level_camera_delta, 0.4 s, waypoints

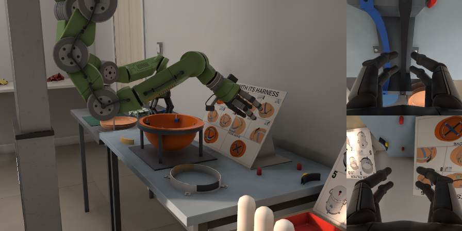R 254 256 1195, 75 64 14, -27 11 96, 53, tips 19 -34 147, 18 34 147, -18 34 146, -18 -34 147. L -63 390 1752, 0 100 0, -91 0 -42, 26, tips 18 21 146, 18 -21 146, -18 -21 146, -18 21 146. Base. Camera 1293, 0 22 98, 100 2 0

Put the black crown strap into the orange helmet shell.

R500500500500500500501i500500500m500500500r500500500 L503562497500501501499t500500500r500499500 B500500500
